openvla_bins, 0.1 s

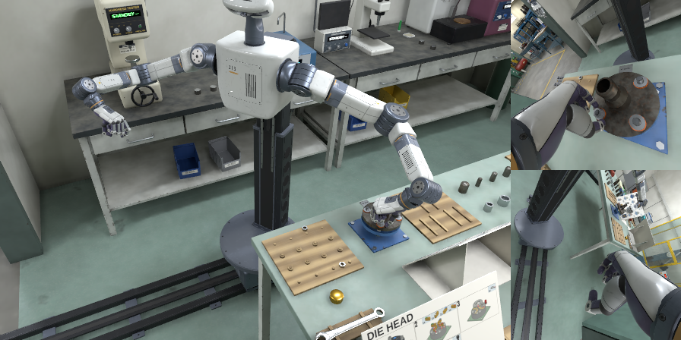R -563 -130 1624, -4 92 40, 98 11 -14, 22, tips 16 21 107, 17 72 108, 7 44 74, -10 40 66, -22 39 60. L 439 180 1397, 1 79 61, 89 28 -37, 15, tips 15 -26 124, 15 -68 125, 6 -44 74, -10 -40 66, -21 -39 60. Base. Camera 1906, -1 -79 -61

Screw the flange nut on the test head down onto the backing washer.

128 128 128 128 128 128 59 128 128 128 128 128 128 128 128 128 128 128 128 128 128 128 128 128 128 128 103 108 40 128 128 128 128 128 128 128 128 128 128 128 128 128 128 128 128 128 128
